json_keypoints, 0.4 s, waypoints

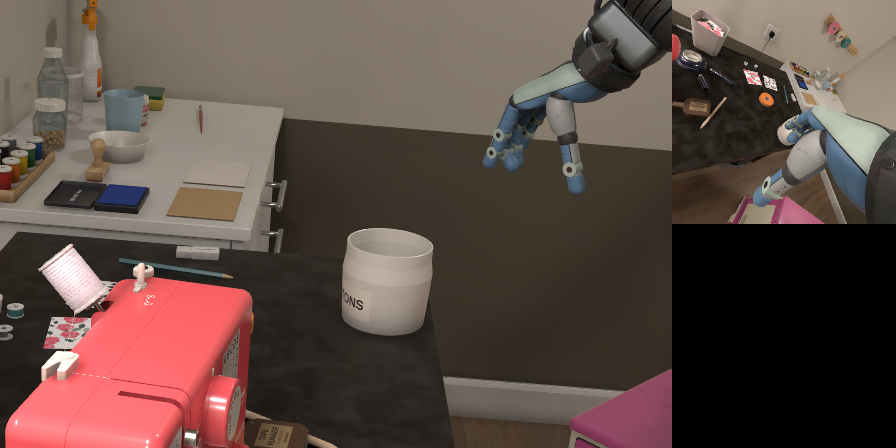R 265 581 299, 0 0 -100, 100 0 0, 77, tips 13 -10 103, 16 89 104, 3 70 103, -11 75 103, -23 82 89. Camera -335 1463 578, 66 -68 -32, -69 -71 8
{"arm": {"points": [264.9, 580.9, 418.5, 216.1, 580.7, 298.6, 313.4, 580.9, 298.5], "thumb": [12.6, -10.3, 103.3], "index": [15.7, 88.9, 104.2], "middle": [3.1, 70.3, 102.8], "ring": [-10.7, 75.1, 103.0], "little": [-23.1, 81.6, 88.7]}}

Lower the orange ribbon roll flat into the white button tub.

{"arm": {"points": [264.8, 580.8, 418.7, 224.4, 580.8, 298.7, 305.0, 580.9, 298.6], "index": [12.7, 88.9, 104.2], "middle": [5.1, 36.3, 65.8], "ring": [-8.7, 33.1, 59.0], "little": [-17.3, 32.5, 50.7]}}
